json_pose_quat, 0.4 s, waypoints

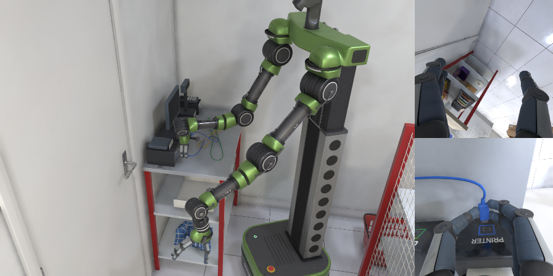R 575 -231 913, 0 0 -100, 42 91 0, 11, tips 0 -14 143, 12 14 145, -12 14 145. L 689 443 854, 45 16 -88, -89 4 -45, 126, tips 0 75 145, 12 -74 147, -12 -74 147. Base. Camera 883 1519 2116, -20 -83 -53, -97 24 0
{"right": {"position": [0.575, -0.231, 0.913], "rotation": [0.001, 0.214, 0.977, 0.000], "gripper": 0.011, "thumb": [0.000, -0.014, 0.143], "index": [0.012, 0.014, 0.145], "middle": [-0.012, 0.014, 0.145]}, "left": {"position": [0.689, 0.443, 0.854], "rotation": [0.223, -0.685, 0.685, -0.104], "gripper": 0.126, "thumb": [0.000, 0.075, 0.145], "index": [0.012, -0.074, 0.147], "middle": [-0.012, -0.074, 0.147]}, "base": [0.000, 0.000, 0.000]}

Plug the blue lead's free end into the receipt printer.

{"right": {"position": [0.579, -0.233, 0.913], "rotation": [0.002, 0.213, 0.977, 0.008], "gripper": 0.000, "thumb": [0.000, 0.023, 0.119], "index": [0.012, -0.019, 0.127], "middle": [-0.012, -0.019, 0.125]}}
